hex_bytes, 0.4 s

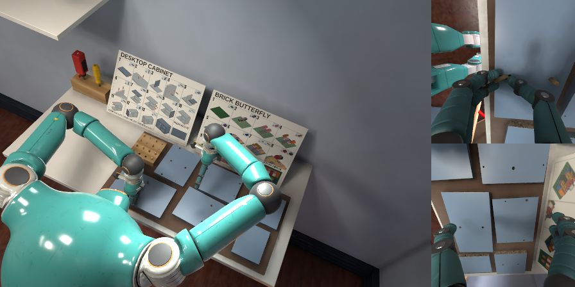R 119 1140 698, 0 100 0, 41 0 91, 126, tips 0 -88 138, 12 86 139, -12 86 139. L -149 1232 600, -2 100 -4, 41 4 91, 13, tips 0 16 146, 12 -14 146, -12 -14 147. Base. Camera 1284, 11 80 58, 99 -13 0

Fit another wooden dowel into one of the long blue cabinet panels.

8008008008008008000008008008008008008008008008007ED8407FF800800800E6A800800800800800800800800800800800800
